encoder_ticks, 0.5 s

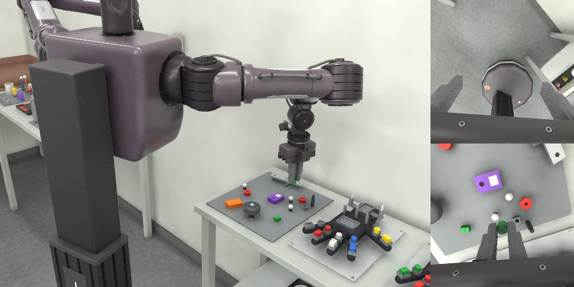R joints 94 62 -114 101 -69 -2 69, 452 -331 112, 1 0 -100, 85 -53 1, 13. L joints 146 54 -140 117 -76 26 166, 424 287 315, 0 0 -100, 39 -92 0, 110. Torso joints 801. Base. Camera -679 -684 747, 79 45 -41, 50 -87 1
3114,2758,753,3193,1264,2021,2835,13,3713,2660,460,3381,1184,2349,3934,110,801,0,0,2048

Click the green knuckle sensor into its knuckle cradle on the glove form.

3119,3006,743,3272,1253,1981,2662,0,3711,2659,460,3379,1184,2349,3933,110,801,0,0,2048
